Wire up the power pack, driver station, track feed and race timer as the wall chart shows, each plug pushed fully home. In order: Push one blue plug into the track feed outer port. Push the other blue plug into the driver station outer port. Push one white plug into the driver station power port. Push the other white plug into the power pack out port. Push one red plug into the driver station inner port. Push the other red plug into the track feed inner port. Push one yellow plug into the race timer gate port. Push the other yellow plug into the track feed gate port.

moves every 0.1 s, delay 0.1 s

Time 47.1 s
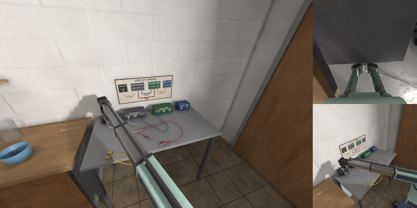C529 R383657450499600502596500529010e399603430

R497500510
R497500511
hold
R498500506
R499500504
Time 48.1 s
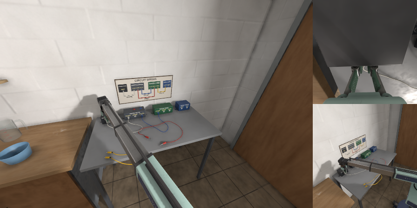C529 R383657451499600502596500529010e399603430

R501499499500500500517
hold
hold
hold
R501495496
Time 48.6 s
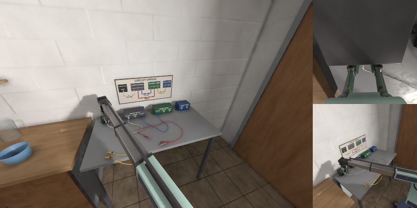C529 R383657451499600503596500529028e399603430

R504484489
R511475481500504500500
R522471475500511500500
R534477473500520500500
R544487475500528500500
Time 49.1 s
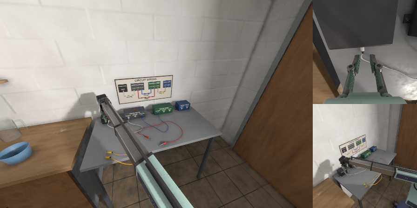C529 R388649445499600503597500523028e403597425

R549496478499533500500
R551501480499536500500
R551502481499536500500
R552502481500536500500
R552502481500536500500
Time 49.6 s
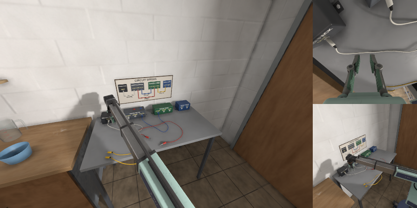C529 R409648435500600502596501474028e421595415

R552502480500536501500
R552502481499536501500
R551502480499536501500
R552502481499536500500
R551502480499536500500
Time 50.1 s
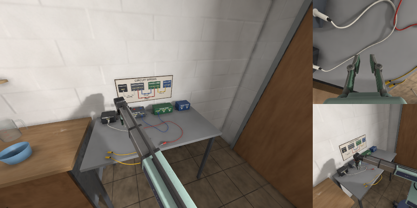C529 R431648427500600502569501428028e442596406

R552502480499536500500
R551502480500536500500
R552502481500536500500
R552502481500536500500
R552502481499536500500
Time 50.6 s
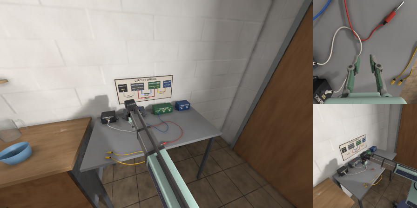C529 R451649420500600501528501404028e462597398

R551502480499536500500
R550502481499535500500
R547502482500533500500
R539502485500527500500
R529501489500520500500
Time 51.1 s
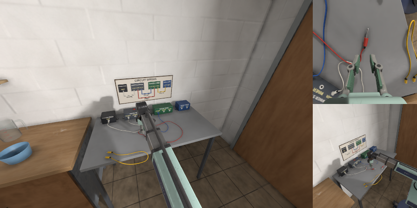C529 R475650411500600500472500404028e482599389

R518500493500513500500
R509500497
hold
hold
hold
hold
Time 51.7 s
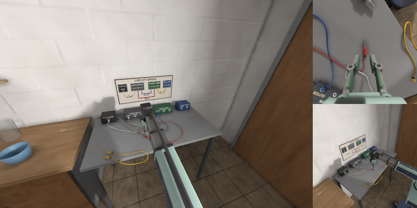C529 R481650409500600500457500410028e490599386

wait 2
R498510501499501500496
R496521502499501500494
R495529502
R497530501
R498525500
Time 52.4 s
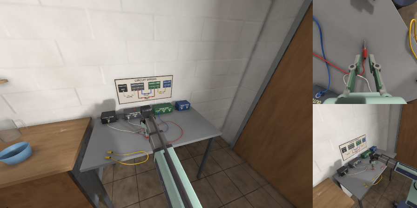C529 R480657409500600499457499410022e489604387

R499521500
R500513500
hold
hold
hold
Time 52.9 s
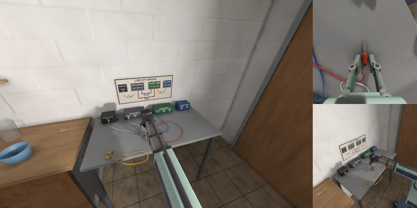C529 R480664409500600500457500410022e488611387

R500499500500501500478
hold
hold
hold
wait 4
R500488500
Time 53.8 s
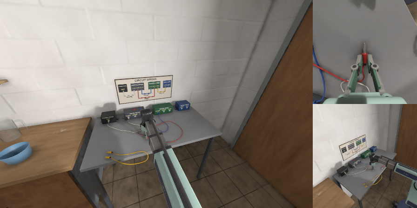C529 R480664409500600500456500410013e488610387

R499475501500499500500
R495464507500494500500
R492463513500488500500
R489471517500480499500
R489482517500473499500
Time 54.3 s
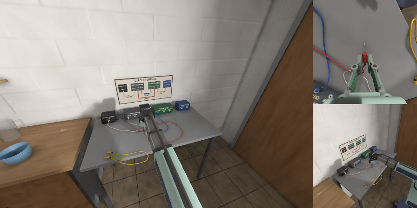C529 R478652412500600500463500407013e487602388

R488492517500468500500
R488497519500466500500
R487499521500465500500
R486501522500465500500
R486501522500465500500
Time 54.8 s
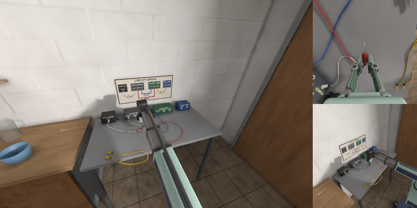C529 R473649420501600500510500401013e482597396

R486502523501465500500
R485501523501465500500
R485502523501465500500
R485501522500466500500
R485501522500466500500
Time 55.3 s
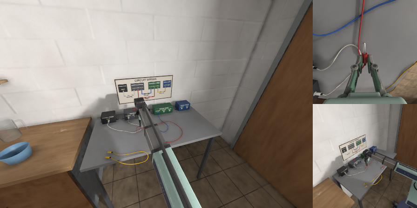C529 R466650430501600501558500419013e476598406

R485501522500466500500
R485502523500465500500
R486502523500465500500
R486502523500465500500
R486502522501465500500
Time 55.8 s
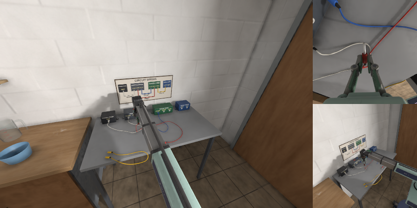C529 R460650439500600501591500458013e470598415

R487502521501465500500
R488503520501465500500
R488503520500466500500
R489504518500468500500
R490505518500472500500
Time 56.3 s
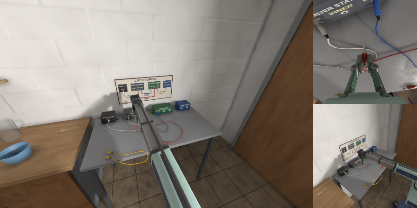C529 R455651447500600501600500503013e465599424

R489508521500481500500
R487512526500490500500
R488514526
R491513521
R496508513
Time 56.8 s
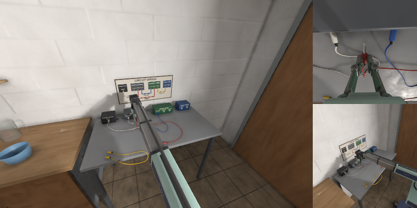C529 R449656458500600501595500530013e460602433

hold
R500501502
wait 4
R499500501
R498499503501500500500
R497499505
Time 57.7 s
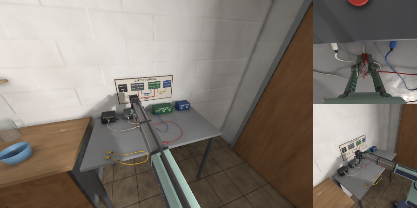C529 R449657460500600501596500530013e459604437

R497499506
R497499506
R498500506
R498500506
R498500506
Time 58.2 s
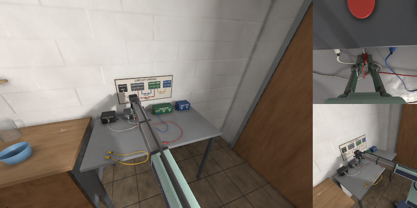C529 R447657463500600502596500530013e458603439

R498500507
R498500507
R498500507
R498500507
R498500506
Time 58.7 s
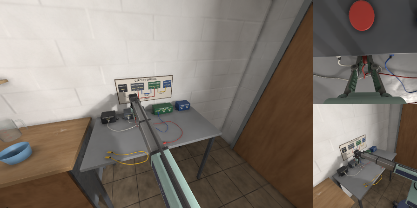C529 R446657465500600502596500530013e457603441

R498499507
R498500508
R497500509
R498500508
R497500508
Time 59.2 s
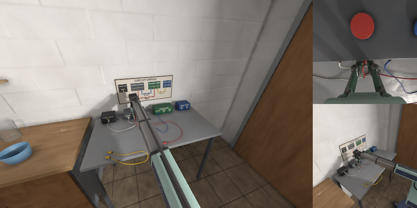C529 R446657468500600501595500530013e456604444

R497500510
R497500511
R496500512
R496500512
R497500510
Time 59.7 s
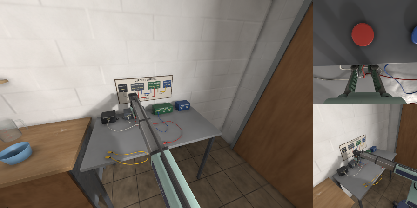C529 R445657470500600501596500530013e455603447

hold
R499500505
R499500503
R500500500
R500500498
R501500497
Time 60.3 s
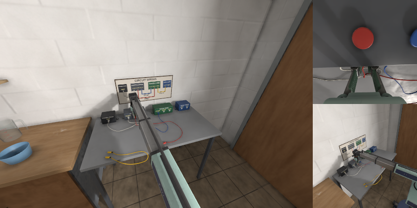C529 R445657471500600501595500530013e455603447

hold
hold
R500500500
hold
hold
hold
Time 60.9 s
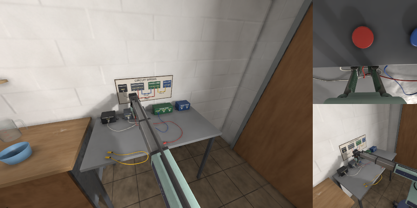C529 R445657470500600502596500530013e455603446

R500500499500500500515
hold
hold
R500500500
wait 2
R501496497
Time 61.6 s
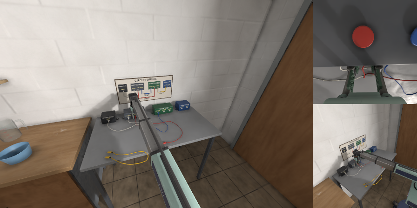C529 R445657470500600502596500530028e455603446

R504486489
R509476478500497500500
R518471467500491500500
R527475460500483500500
R536486455500475500500
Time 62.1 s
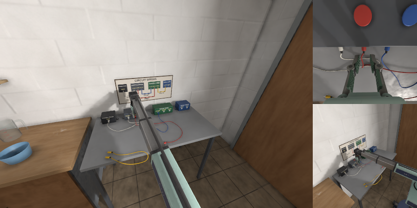C529 R449650463500600502594500535028e458598441

R542495454500469500500
R544501453500466500500
R545503453499465499500
R545502453499464499500
R545502453499464499500
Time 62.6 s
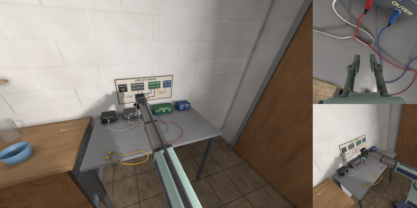C529 R465648445499600502572500570028e474596421

R545502453500464499500
R545503453500465499500
R545503453500465499500
R545503453499465499500
R545503453499465499500
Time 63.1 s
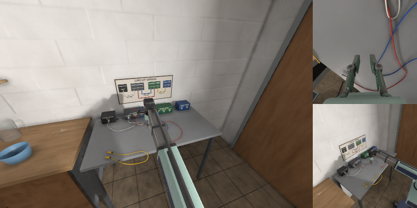C529 R486649423499600501522499598028e492597401

R545503453500464499500
R545502454500464499500
R544502455500465499500
R541502457499468499500
R536503463499472499500
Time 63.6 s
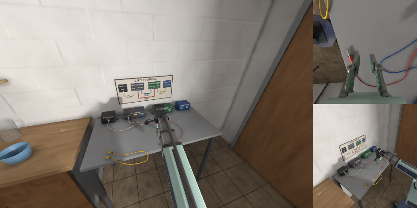C529 R506650403500600501470499595028e509599381

R527502472500479500500
R518501482500486500500
hold
hold
hold
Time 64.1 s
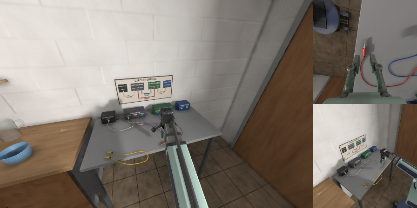C529 R515650394499600500447499585028e519600370

R500500500
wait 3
R502510501500502500495
R505520501500505499500
R505529502500506499500
R504529501
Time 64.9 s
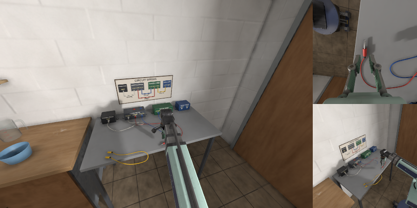C529 R516653394500600500449500586023e519602370

R502526501500502500500
R501521500
R500513500
hold
hold
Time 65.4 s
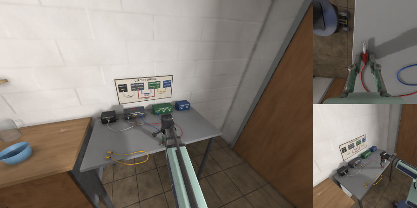C529 R517664394500600500453500588023e520611370

hold
R500500500500500500477
hold
hold
hold
hold
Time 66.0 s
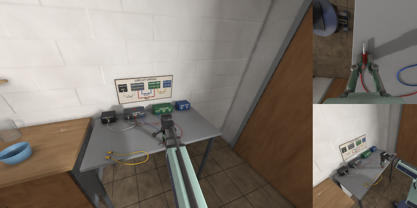C529 R517664394500600500453500588013e520611370

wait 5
R500487501
R500473503500501500500
R501461511500506500500
R503460522500512500500
R505470536500521500500
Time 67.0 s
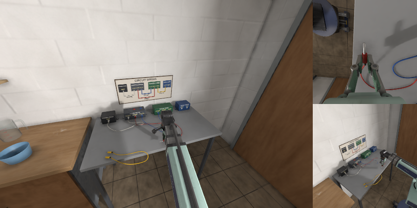C529 R517655396500600500456500590012e520605371

R506483546500528500500
R507495553500533501500
R507500556500535501500
R507502557500536501500
R507502557501536500500
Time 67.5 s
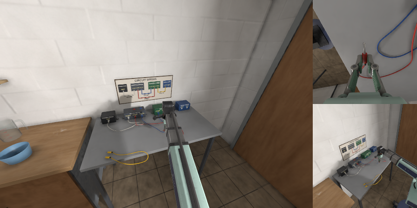C529 R519649416499600500497500600012e522598390

R507502557501535500500
R508502558501535500500
R507502558500535500500
R507502558500536500500
R507502557501536500500
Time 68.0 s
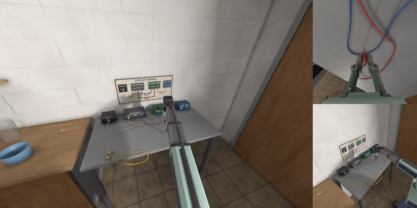C529 R522650441499600500548500588013e524598414

R507502557501535500500
R507503557501535500500
R506503555500535500500
R505505550500534500500
R503506544501530500500
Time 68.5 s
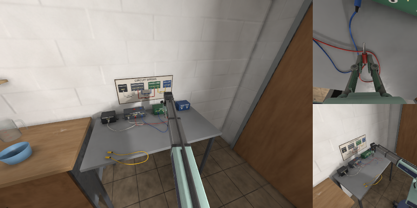C529 R525651465500600501586500551013e526598438

R501509540501521500500
R498512537
R497514531
R496514523
R497509513
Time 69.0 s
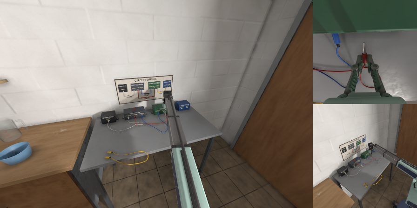C529 R525656481500600501595500530013e526602455

hold
hold
hold
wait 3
R500500502
R500499504500501501500
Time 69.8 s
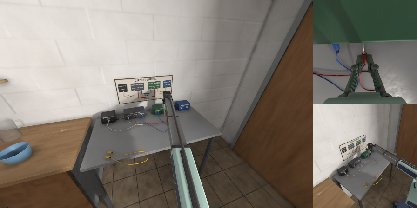C529 R524658484500600502595500530013e525604458

R500499506
R500499506
R499500506
R498500506
R498500507
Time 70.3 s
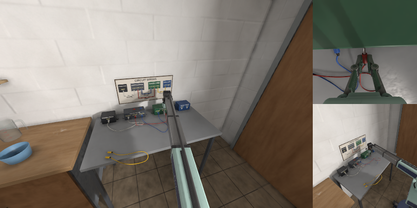C529 R524657486499600501596500529013e526604460

R498500507
R498500507
R498500507
R498500506
R498500506
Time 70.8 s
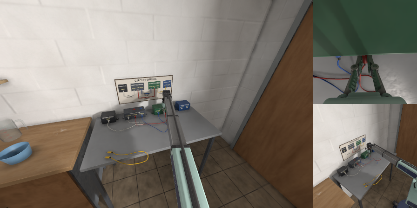C529 R523657489499600501596500529013e525604463

R498500506
R498500507
R498500508
R498500508
R498500508
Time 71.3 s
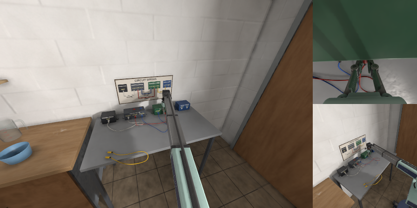C529 R522657491499600501596500529013e524604466

R497500510
R497500511
R497500512
R497500512
R497500511
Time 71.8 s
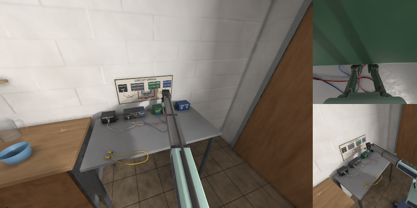C529 R522657493500600500596500529012e523604468

R497500509
hold
R498500506
R499500504
R500500501
R501500499
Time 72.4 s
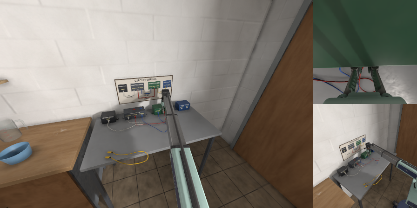C529 R521657494500600500596500529012e523604470

R501500498
hold
hold
R500500498500500500515
hold
hold
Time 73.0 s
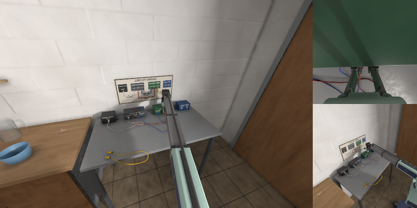C529 R522657494499600501596500529012e523603468

hold
hold
hold
R502494496
R503483489
R499474476500498500500
